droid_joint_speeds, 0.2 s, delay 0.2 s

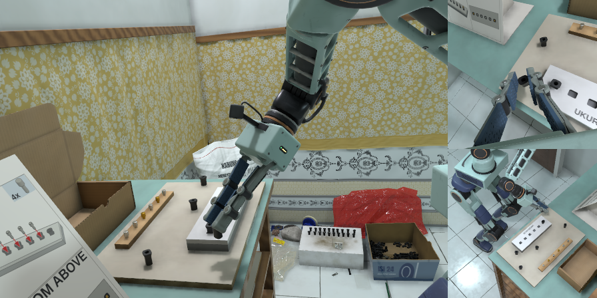R joints 148 -58 103 137 112 90 44, 483 -75 93, 64 34 -69, 47 -89 0, 20. Torso joints 283. Base. Camera 456 513 396, 1 -96 -29, -99 2 -11

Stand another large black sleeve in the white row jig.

[-0.32, 0.05, -0.09, 0.20, 0.34, -0.46, 0.48, 1.00, 0.002, 0.000, 0.000, 0.00]
